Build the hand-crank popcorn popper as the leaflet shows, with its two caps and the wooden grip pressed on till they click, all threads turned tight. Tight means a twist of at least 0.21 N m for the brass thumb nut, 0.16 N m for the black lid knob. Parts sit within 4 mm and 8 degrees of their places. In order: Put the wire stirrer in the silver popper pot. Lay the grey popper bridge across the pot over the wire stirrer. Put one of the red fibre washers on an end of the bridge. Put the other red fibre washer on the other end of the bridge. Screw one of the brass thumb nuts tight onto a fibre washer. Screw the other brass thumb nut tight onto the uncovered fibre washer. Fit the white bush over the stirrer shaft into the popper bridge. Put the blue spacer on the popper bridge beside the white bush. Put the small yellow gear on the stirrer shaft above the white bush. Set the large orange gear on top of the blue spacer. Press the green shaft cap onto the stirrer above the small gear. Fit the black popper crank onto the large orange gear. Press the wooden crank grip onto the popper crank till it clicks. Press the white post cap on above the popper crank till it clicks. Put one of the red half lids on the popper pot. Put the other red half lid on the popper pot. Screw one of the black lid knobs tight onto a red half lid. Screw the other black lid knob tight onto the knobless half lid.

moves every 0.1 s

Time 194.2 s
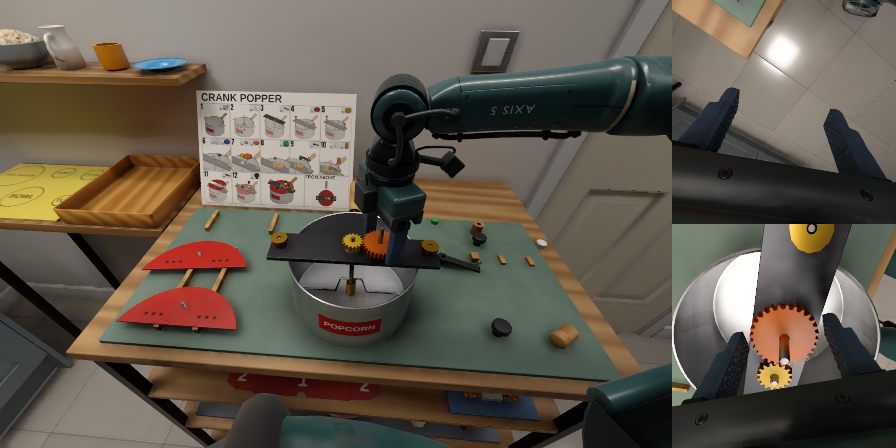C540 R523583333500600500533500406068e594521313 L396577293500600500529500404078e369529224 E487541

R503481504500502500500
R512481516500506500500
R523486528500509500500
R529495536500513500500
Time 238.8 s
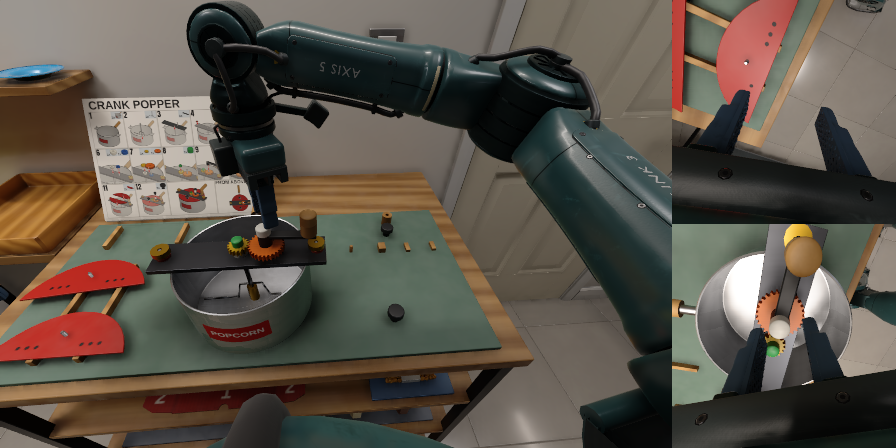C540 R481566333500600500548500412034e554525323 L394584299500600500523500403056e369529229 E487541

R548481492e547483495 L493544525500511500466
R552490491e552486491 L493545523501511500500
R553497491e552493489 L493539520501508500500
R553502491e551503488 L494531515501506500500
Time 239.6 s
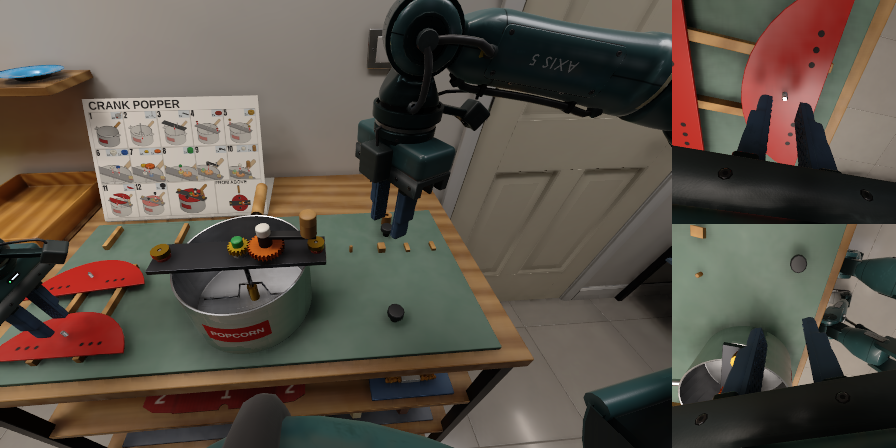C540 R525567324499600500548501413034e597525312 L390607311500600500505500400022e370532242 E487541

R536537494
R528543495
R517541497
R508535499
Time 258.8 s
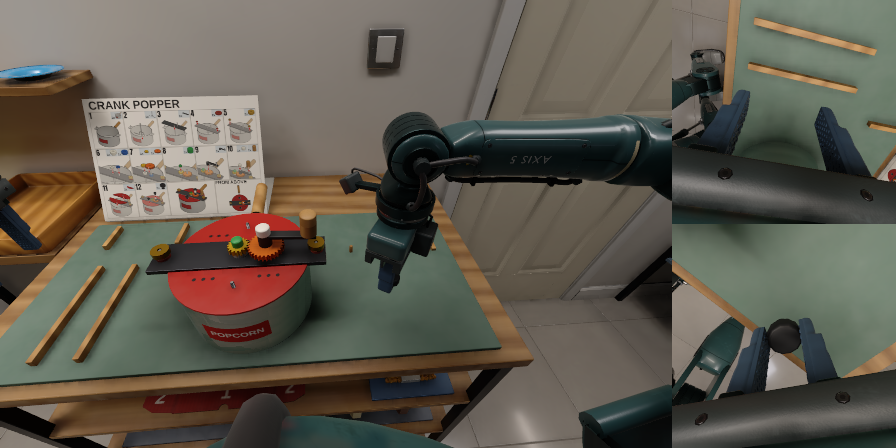C540 R524588321500600500543500590028e599535313 L393576316500600500494500600060e374520244 E487541

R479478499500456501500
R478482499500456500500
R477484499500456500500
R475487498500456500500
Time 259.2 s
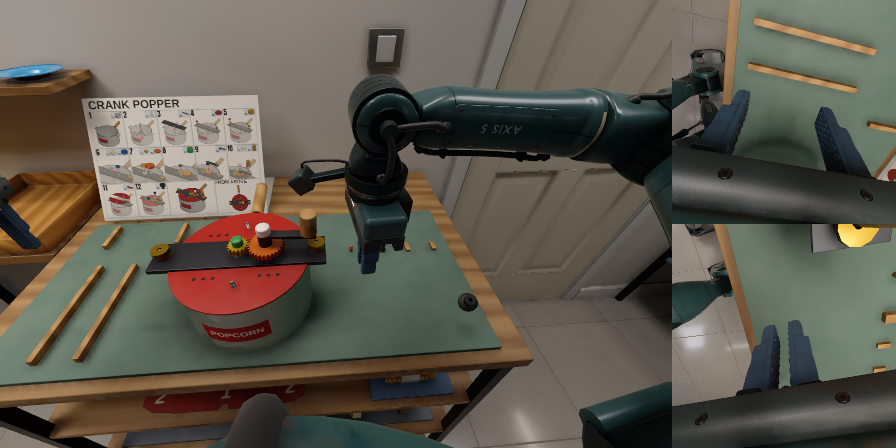C540 R514580320500600500477500597006e590532318 L393576316500600500494500600060e374520243 E487541

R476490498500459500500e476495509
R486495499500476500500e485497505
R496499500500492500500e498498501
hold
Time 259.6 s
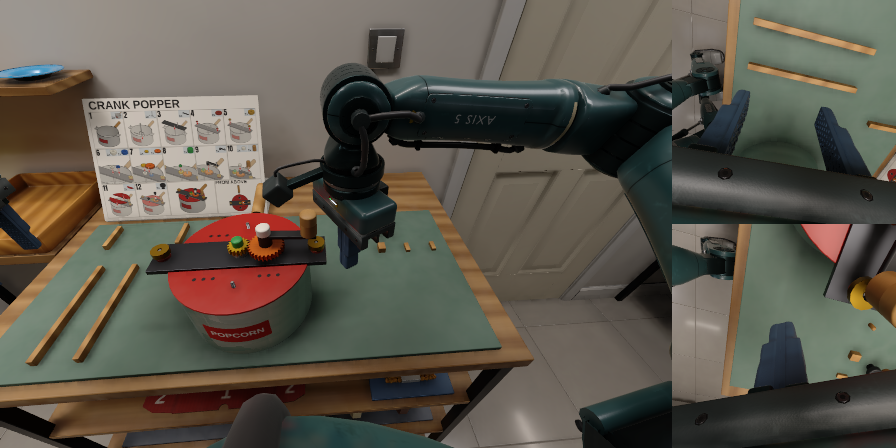C540 R509578320500600500449500586000e583531320 L393576316500600500494500600060e374520243 E487541

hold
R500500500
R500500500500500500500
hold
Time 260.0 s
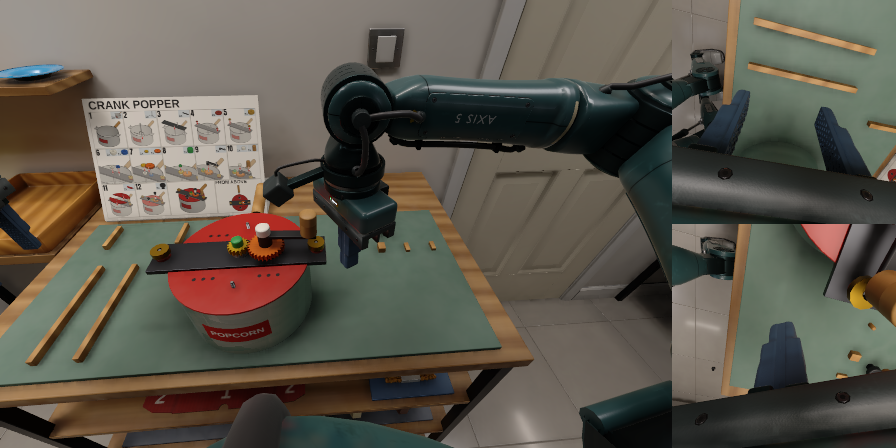C540 R509578320500600500449500586000e583530320 L393576316500600500494500600060e374520243 E487541

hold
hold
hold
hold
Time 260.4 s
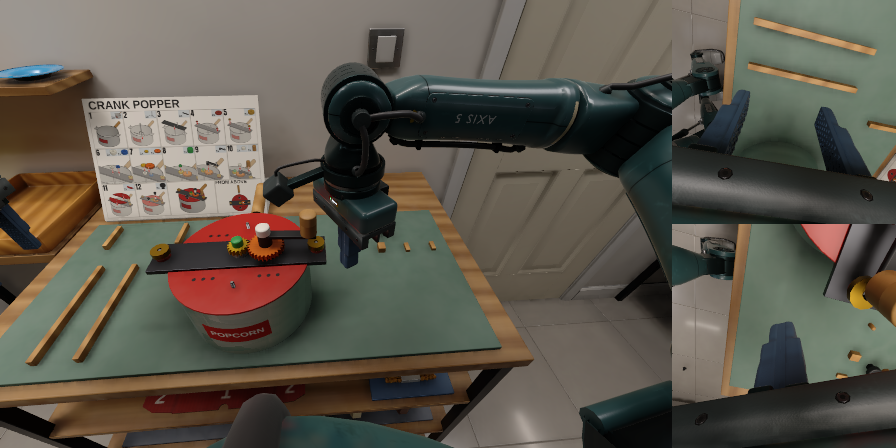C540 R509578320500600500449500586000e583531320 L393576316500600500494500600060e374520243 E487541

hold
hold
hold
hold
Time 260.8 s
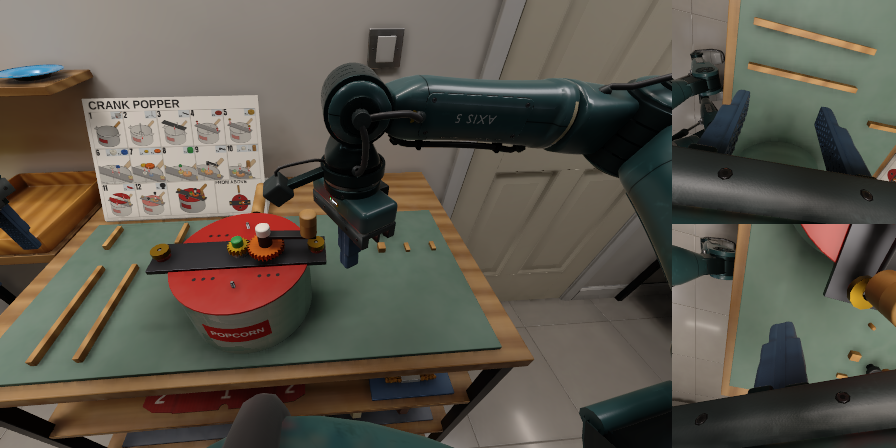C540 R509578320500600500449500586000e583531320 L393576316500600500494500600060e374520243 E487541

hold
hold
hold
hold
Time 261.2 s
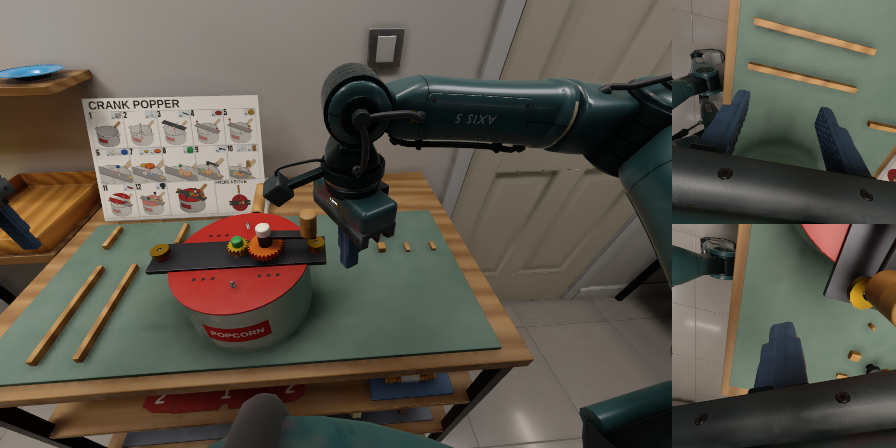C540 R509578320500600500449500586000e583531320 L393576316500600500494500600060e374520243 E487541

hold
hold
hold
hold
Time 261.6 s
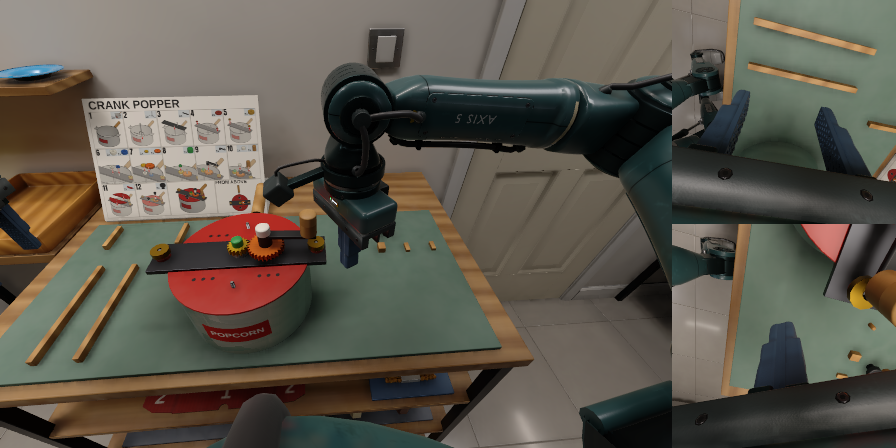C540 R509578320500600500449500586000e583531320 L393576316500600500494500600060e374520243 E487541

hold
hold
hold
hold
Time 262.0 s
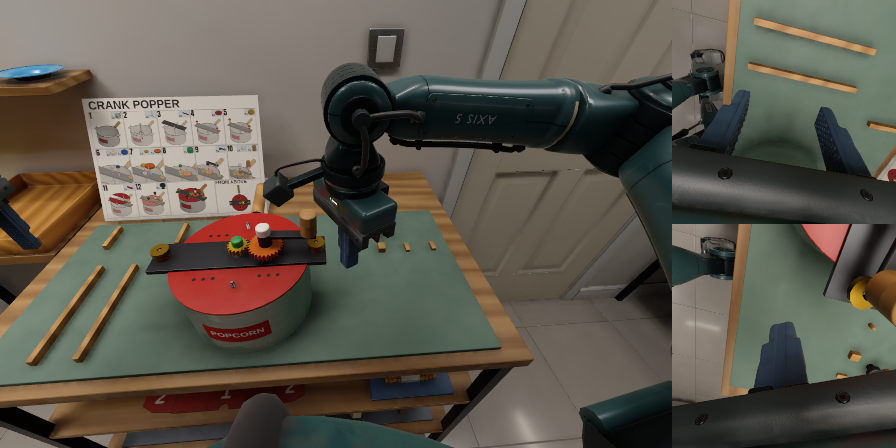C540 R509578320500600500449500586000e583531320 L393576316500600500494500600060e374520243 E487541

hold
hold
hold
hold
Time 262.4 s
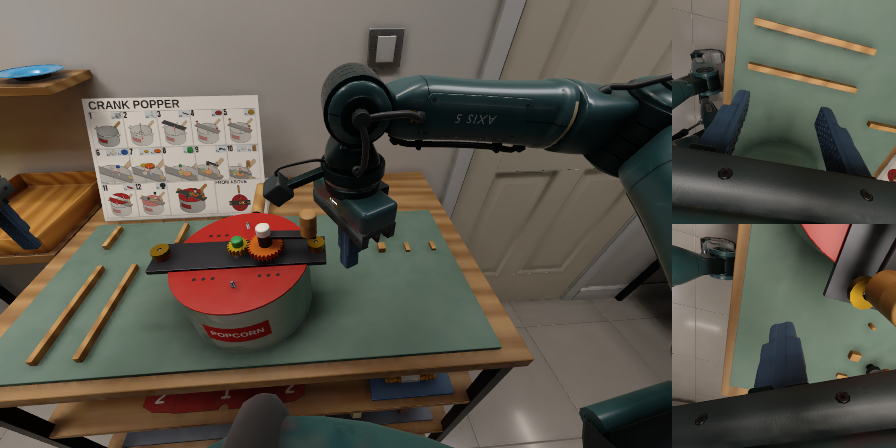C540 R509578320500600500449500586000e583531320 L393576316500600500494500600060e374520243 E487541

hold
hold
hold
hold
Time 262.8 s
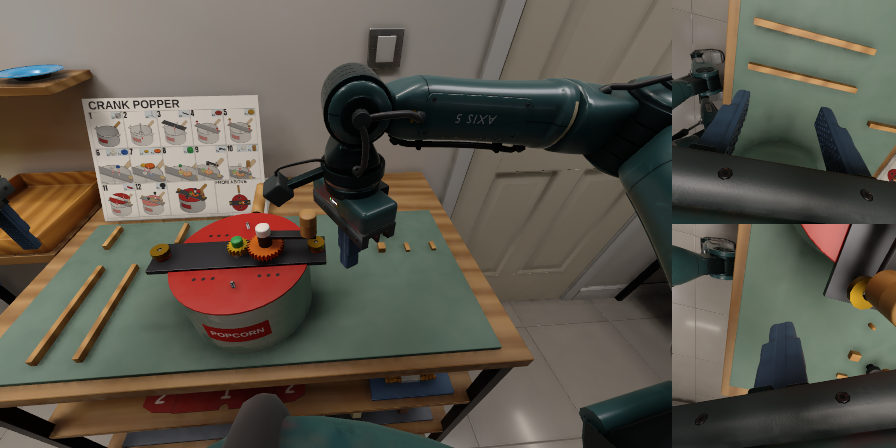C540 R509578320500600500449500586000e583531320 L393576316500600500494500600060e374520243 E487541

R500488500500500500540
R500474500500500500540
R500464500500500500540
R500459500500500500540
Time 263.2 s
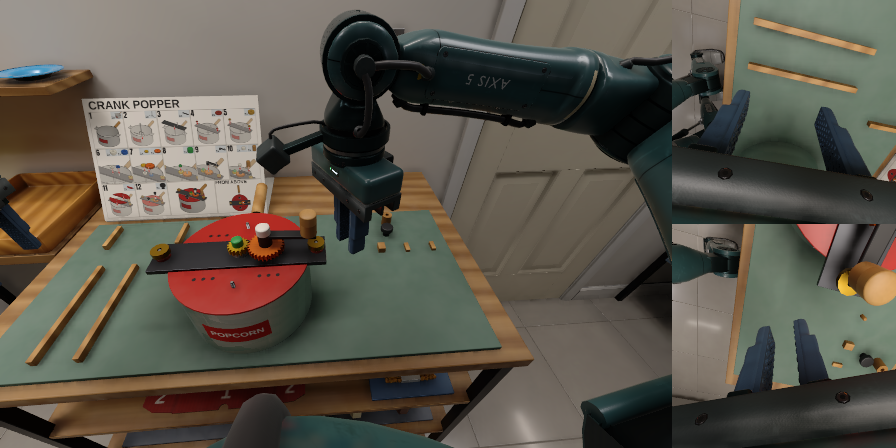C540 R509566320500600500449500586024e582526319 L393576316500600500494500600060e374520243 E487541

R499462500500500500540
R499471500500500500532e497480495
R500485500e499485495
R501495500
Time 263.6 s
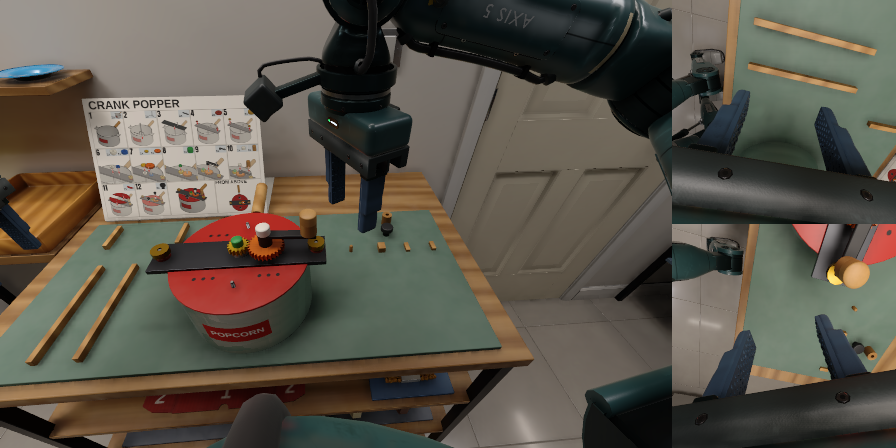C540 R509556320500600501449500586055e581518318 L393576316500600500494500600060e374520244 E487541

hold
hold
hold
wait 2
E498500
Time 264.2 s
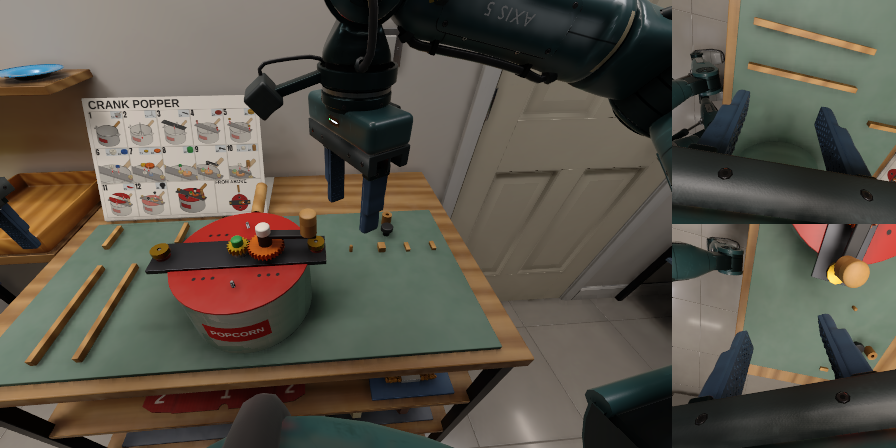C540 R509555320500600500449500586060e581518317 L393576316500600500494500600060e374520243 E487541

E484502
E457505
E424509
E393513
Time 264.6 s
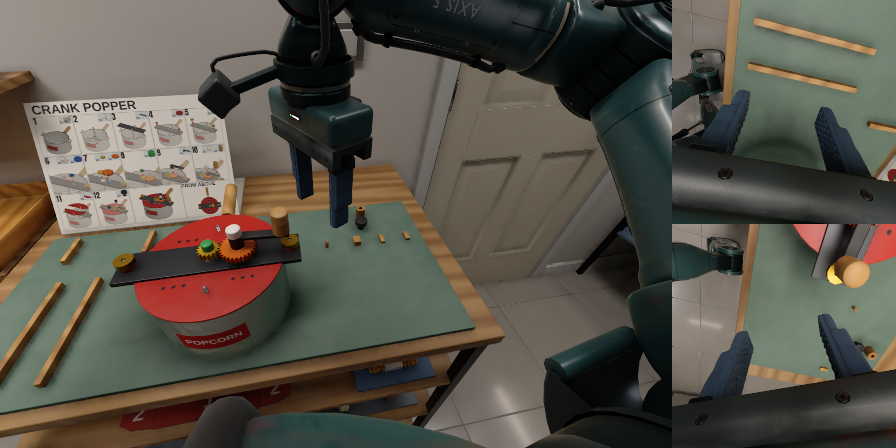C541 R496555320500600500436500577060e567518329 L382576299500600500479500598060e373520224 E478542

E370516
E357518
E356518
E368516
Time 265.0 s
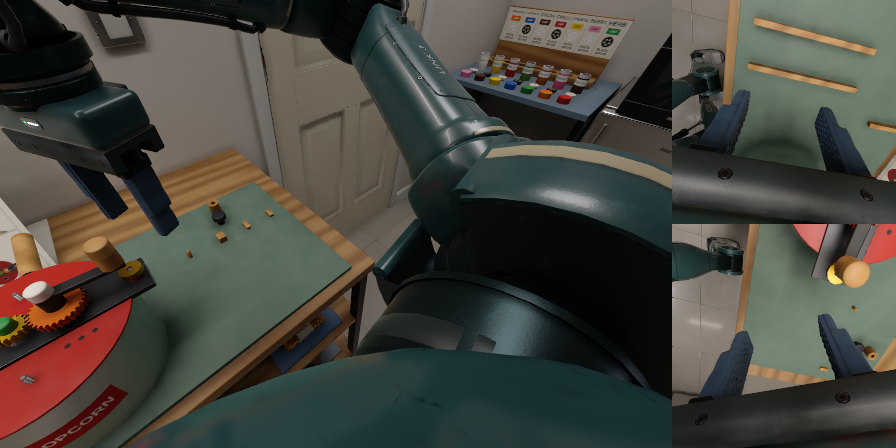C545 R453554306500600500407500536060e511517348 L364575231500600500434500575060e393519162 E449545

E391513
E424509
hold
hold
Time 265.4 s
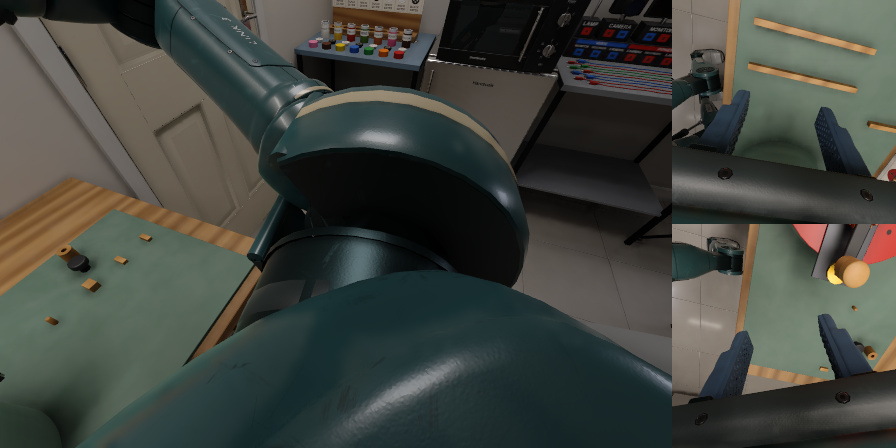C548 R425553277500600500400500491060e458516341 L378574171500600500407500538060e435518122 E423548

hold
hold
hold
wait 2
E504500
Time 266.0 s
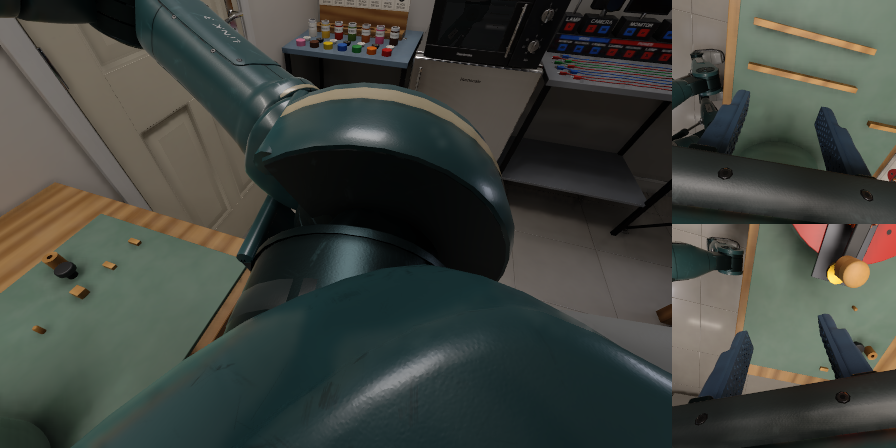C548 R423553274500600500401500488060e455516339 L380574166500600500406500534060e439517119 E421549

E522499
E551498
E585497
E615495
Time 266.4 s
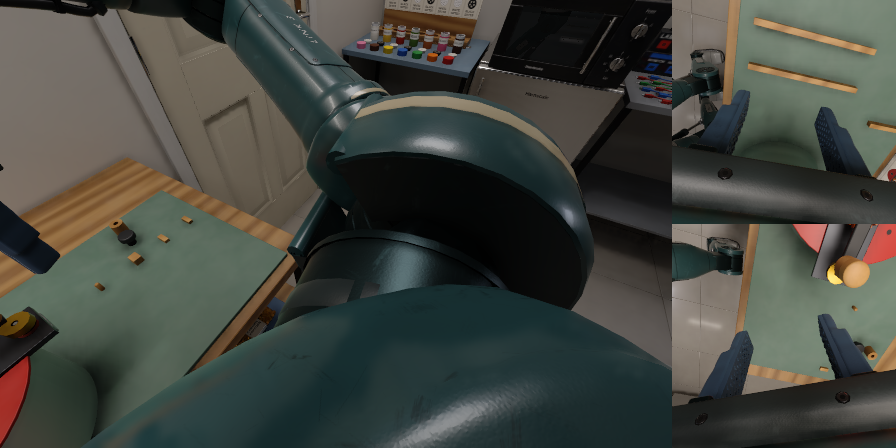C548 R436553291500600500401500512060e482516347 L368574198500600500417500556060e414518138 E434548

E635494
E644494
E641494
E626494
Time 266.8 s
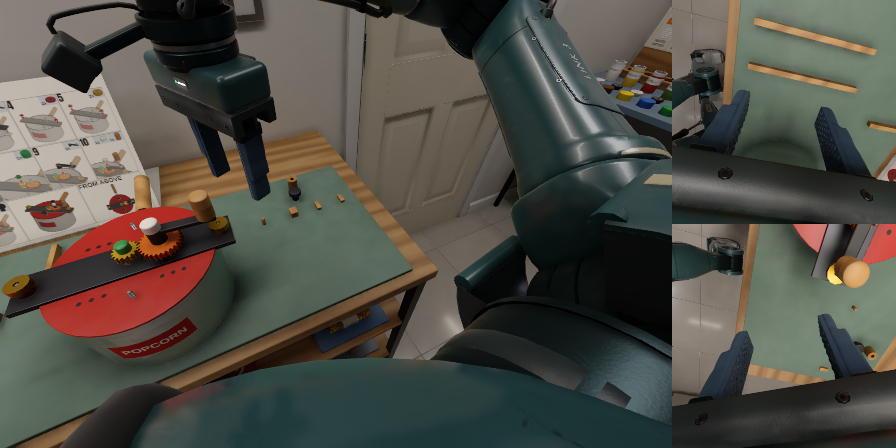C546 R483553319500600500426500567060e552516338 L373574281500600500465500594060e376518206 E470547

E600495
E566497
hold
hold
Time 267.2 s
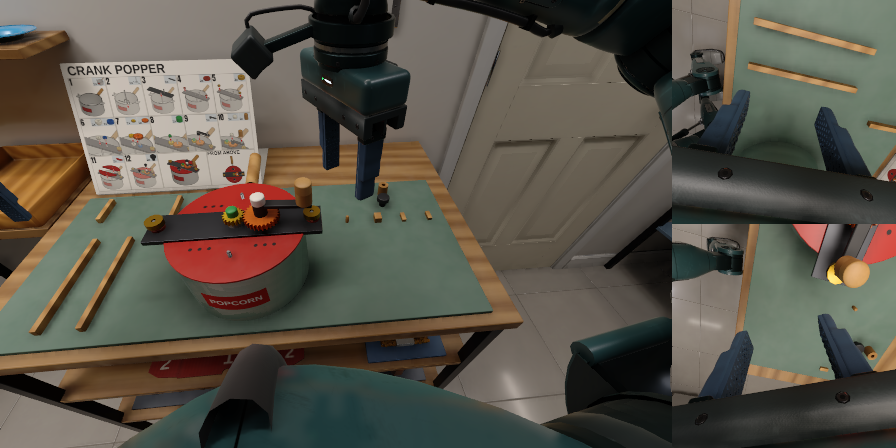C545 R508554321500600500448500585060e580516319 L393574316500600500493500600060e374518243 E486546

hold
hold
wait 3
B500499500
B498497499
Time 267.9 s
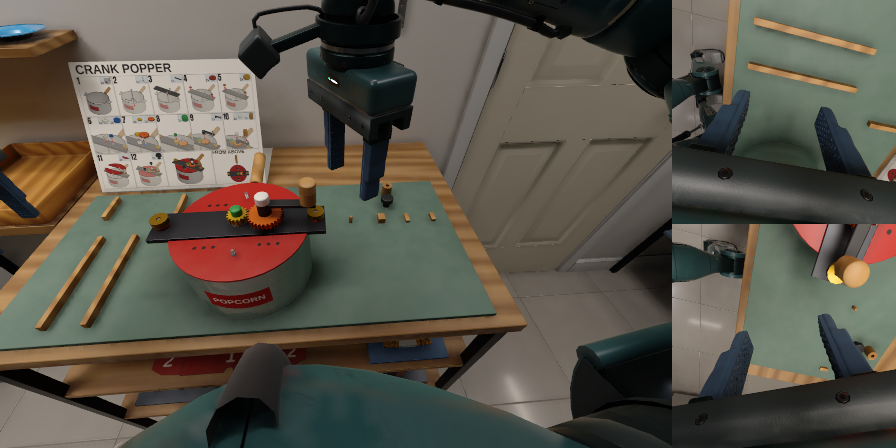C545 R509554320500600500449500586060e581516318 L393575317500600500494500600060e374518244 E487546

B496494498
B494490496
B493487495
B491485494
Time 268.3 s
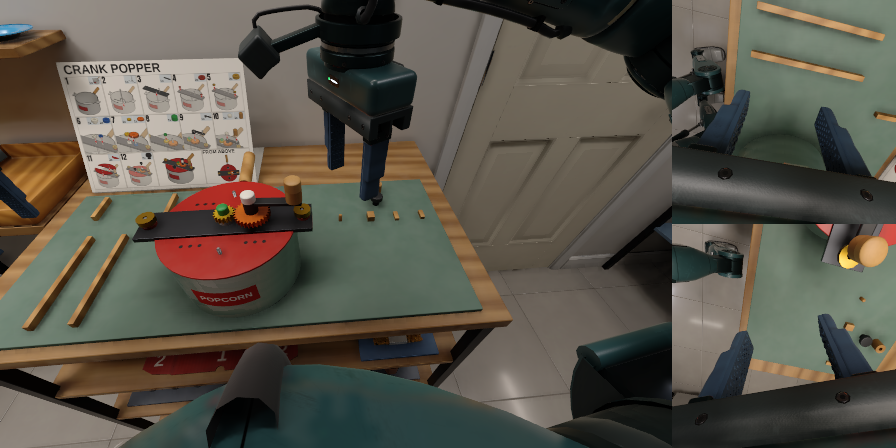C545 R509554320500600500449500586060e580516319 L393574317500600500494500600060e373518244 E487546

B490482494
B488479493
B487477492
B485474490
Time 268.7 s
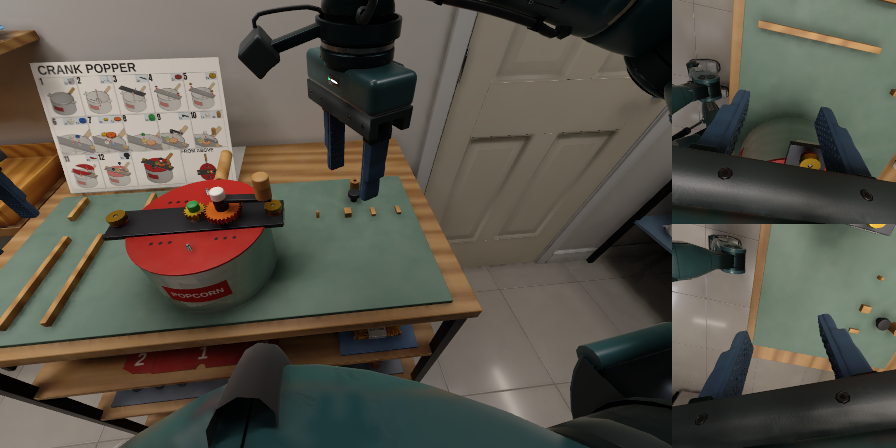C545 R509554320500600500449500586060e581516318 L393574317500600500494500600060e374518244 E487546

B484472490
B482470489
B481468489
B481467488
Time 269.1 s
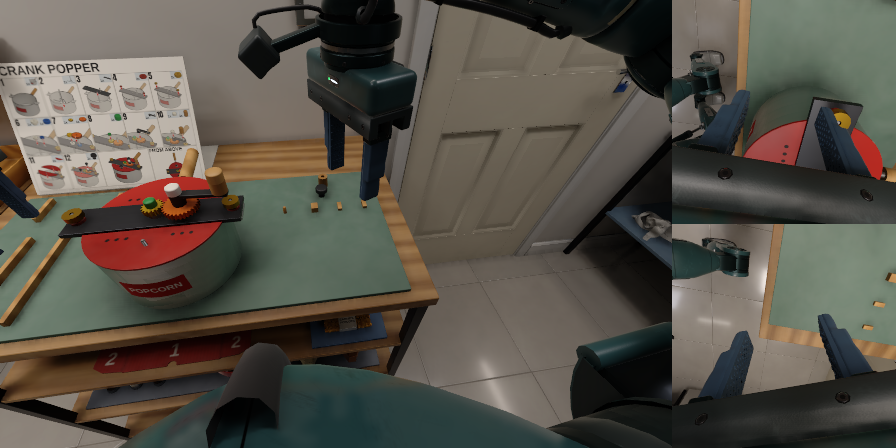C545 R509554320500600500449500586060e579516319 L393575317500600500494500600060e372518244 E487546

R500500500 B480465487
B479464487
B478463487
B478463486
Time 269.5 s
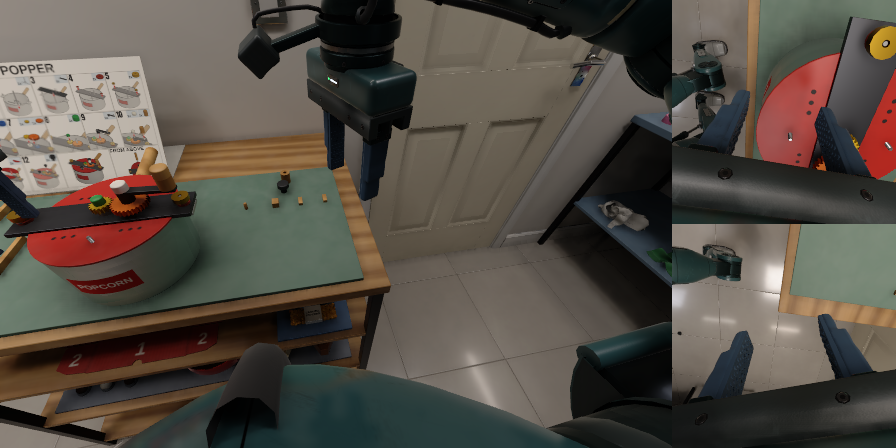C545 R509554320500600500449500586060e581516318 L393574317500600500494500600060e374518244 E487546

B478462486
B478461486
B478461486
B478462486
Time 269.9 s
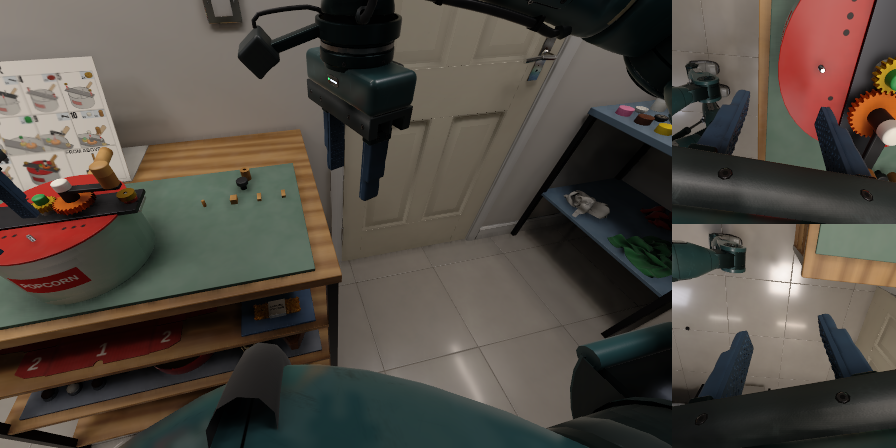C545 R509554320500600500449500586060e578516319 L393574317500600500494500600060e371518244 E487546

B478463487
B478464487
B479465487
B480466487
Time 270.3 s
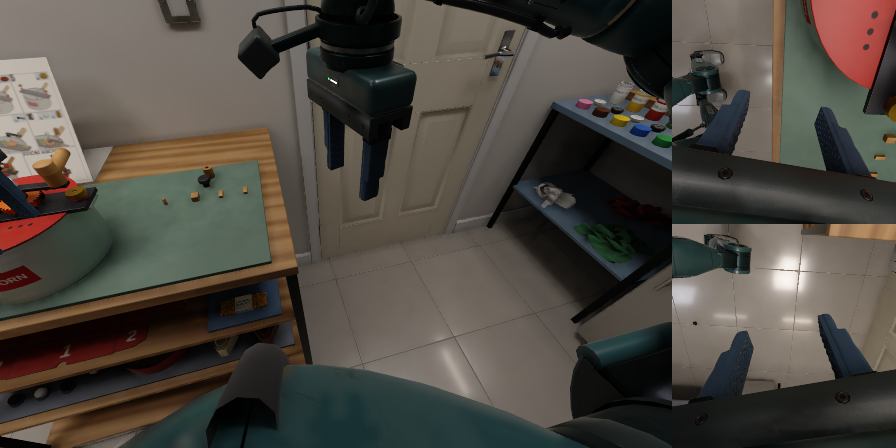C545 R509554320500600500449500586060e578517319 L393574317500600500494500600060e371518244 E487546

B481467488
B482469489
B483471490
B484472490
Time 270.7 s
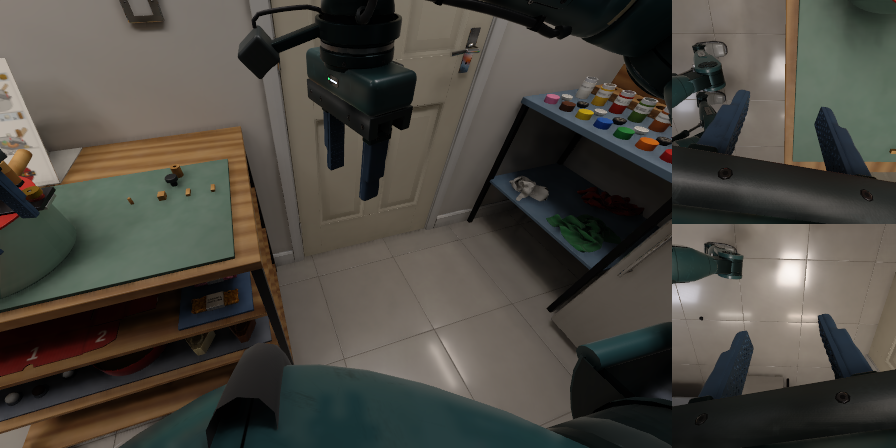C545 R509554320500600500449500586060e581516318 L393574317500600500494500600060e374518244 E487546

B486475491
B487478492
B488480493
B490483494
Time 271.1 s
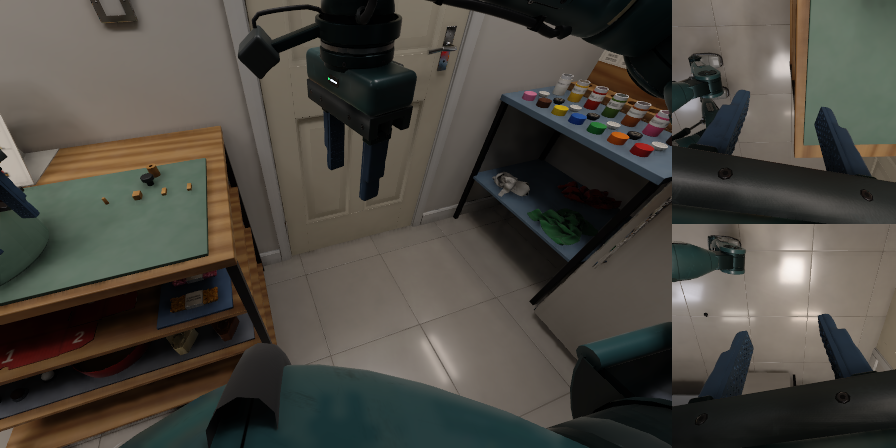C545 R509554320500600500449500586060e580517319 L393574317500600500494500600060e373518244 E487546

B492486495
B494489496
B495492497
B497495498
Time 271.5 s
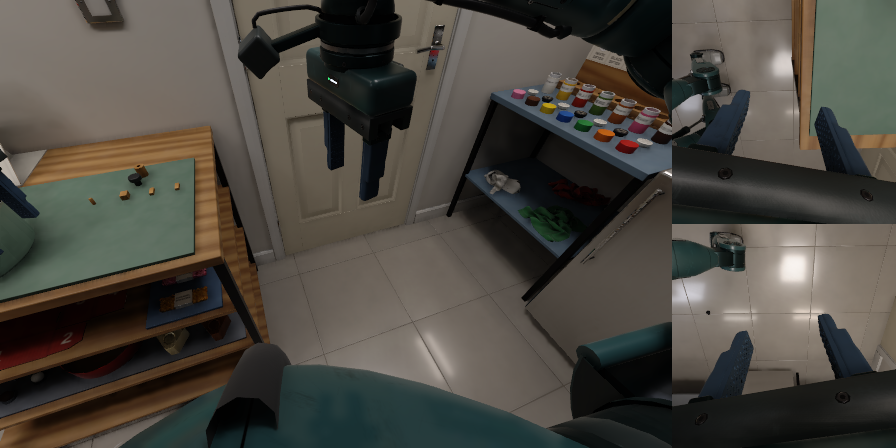C545 R509554320500600500449500586060e581516318 L393574317500600500494500600060e374518244 E487546

B499497499
B502499497
B505499491
B509497483
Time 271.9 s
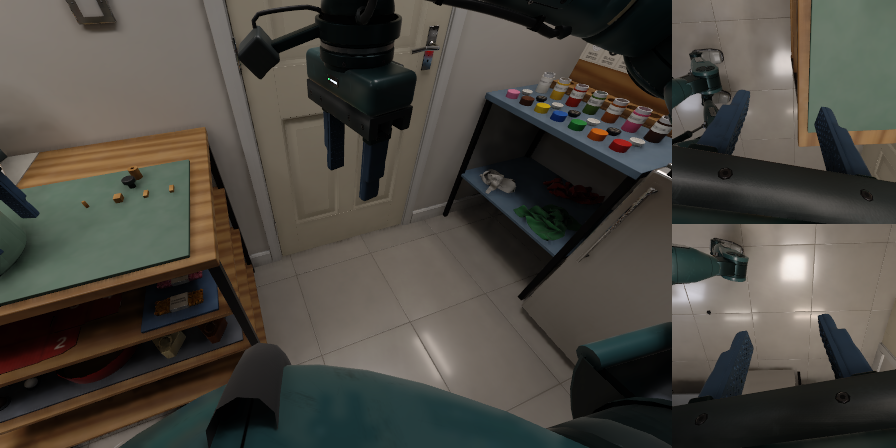C545 R509554320500600501449500586060e581517318 L393575317500600500494500600060e374518243 E487546

B513496476
B518495470
B521493464
B524492457
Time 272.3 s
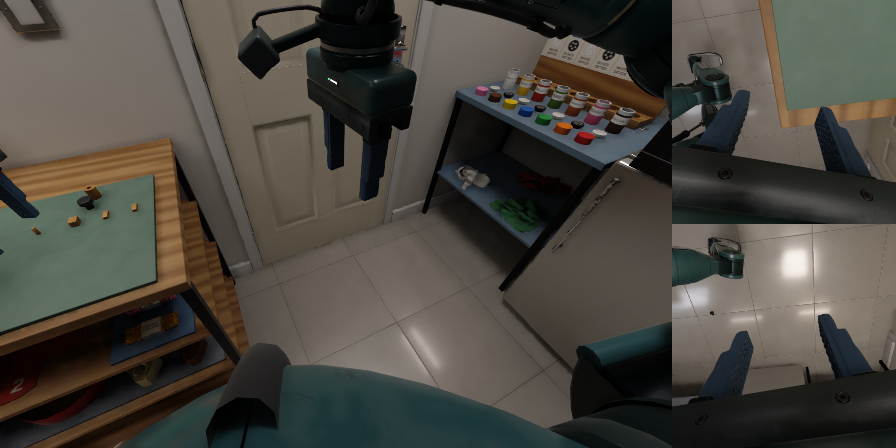C545 R509554320500600501449500586060e580516318 L393575317500600500494500600060e374518241 E487546

B527491451
B531490446
B534489441
B536488436
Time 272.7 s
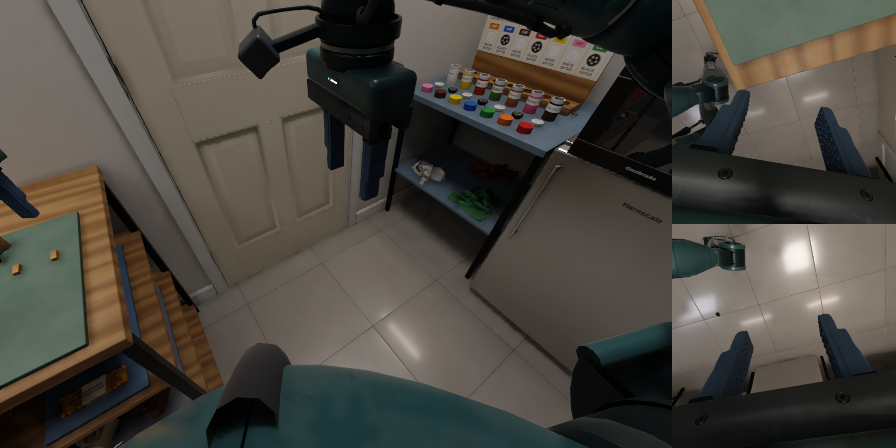C545 R509554320500600500449500586060e579516318 L393575317500600500494500600060e373518239 E487546

B538486431
B540485428
B542485425
B544485422
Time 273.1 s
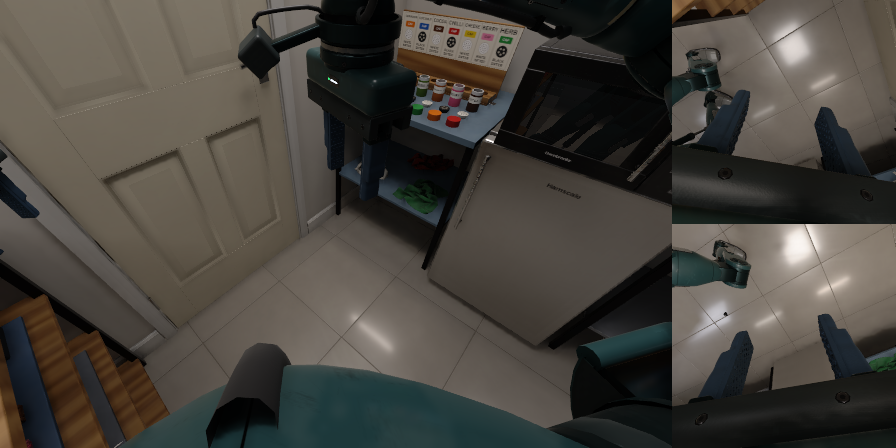C545 R509554320500600500449500586060e581516318 L393574317500600500494500600060e374518244 E487546

B545484420
B545484419
B546484418
B546483418
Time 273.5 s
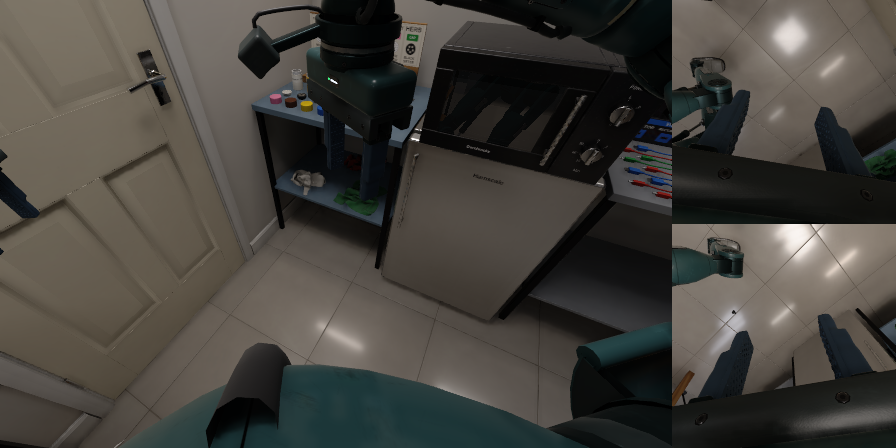C545 R509554320500600500449500586060e578517318 L393575317500600500494500600060e373518237 E487546

B546483418
B545484419
B544484420
B543484422
